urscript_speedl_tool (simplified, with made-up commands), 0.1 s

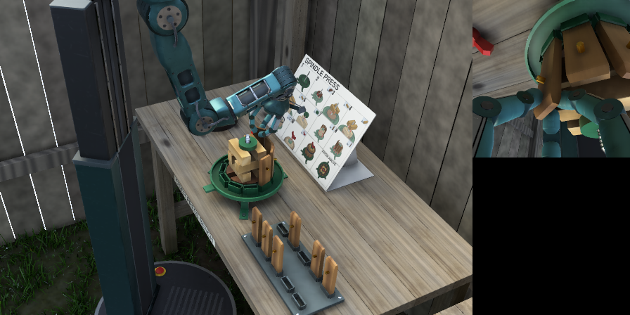R 81 1113 1522, -39 92 1, -42 -17 -89, 14, tips 0 -19 153, 12 7 152, -12 7 152. Base. Camera 1302, 0 63 78, 100 -1 0

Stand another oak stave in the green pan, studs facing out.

speedl(in_tool([0.000, 0.000, 0.000, 0.00, 0.00, 0.00]), a=5)
rq_move(234)
set_thumb([0.000, -0.034, 0.000])
set_index([0.038, 0.016, 0.019])
set_middle([-0.021, 0.007, 0.011])
set_base([0.000, 0.000, 0.00])
